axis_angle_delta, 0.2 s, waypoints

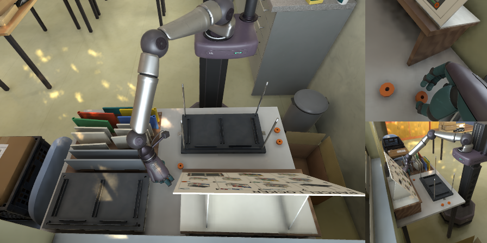R 630 -224 31, -13 12 -98, 85 52 -5, 29, tips 15 25 124, 24 69 125, 6 69 125, -10 40 64, -22 40 56. Base. Camera 964 -89 917, -57 -7 -82, -4 100 -6

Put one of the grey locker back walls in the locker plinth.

position: 0.0 -0.1 5.2; gripper: 2.9; thumb: 0.0 0.0 0.0; index: 0.0 0.0 0.0; middle: 0.0 0.0 0.0; ring: 0.0 0.0 0.3; little: 0.1 -0.2 0.3
